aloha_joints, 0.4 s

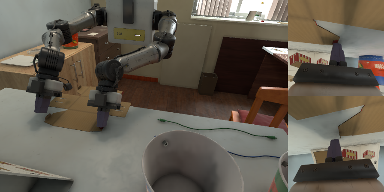R joints 83 10 -88 43 61 -58 41, 799 -117 899, 57 -2 -82, 1 100 -2, 0. L joints 81 7 -84 40 58 -58 39, 800 101 884, 58 2 -82, 1 100 3, 0. Torso joints 252. Base. Camera 1188 298 1250, -84 -14 -52, -19 98 5
[1.410, 0.118, -1.467, 0.693, 1.006, -1.014, 0.683, 0.00, 1.454, 0.169, -1.537, 0.754, 1.073, -1.018, 0.720, 0.00, 0.252, 0.000, 0.000, 0.000]

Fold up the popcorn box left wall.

[1.439, 0.160, -1.494, 0.742, 1.042, -1.026, 0.688, 0.00, 1.454, 0.169, -1.537, 0.756, 1.073, -1.018, 0.721, 0.01, 0.252, 0.000, 0.000, 0.000]
